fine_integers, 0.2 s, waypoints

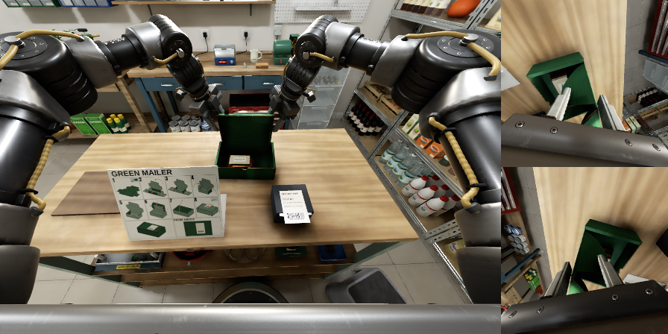R 671 -82 1056, 18 30 -94, -88 -38 -29, 50. L 675 118 1056, 17 -31 -94, 85 -43 30, 51. Base. Head 0 49. Camera 129 0 1419, 66 0 -75, 0 -100 0
67057,-8232,105580,-23502,14913,102,5009,67530,11838,105550,23891,14258,-159,5080,0,0,0,-3,8483

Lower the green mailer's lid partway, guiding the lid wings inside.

65389,-8333,104429,-23299,14657,-473,4996,65868,12049,104429,23669,14005,333,4819,4,0,0,-8,8470
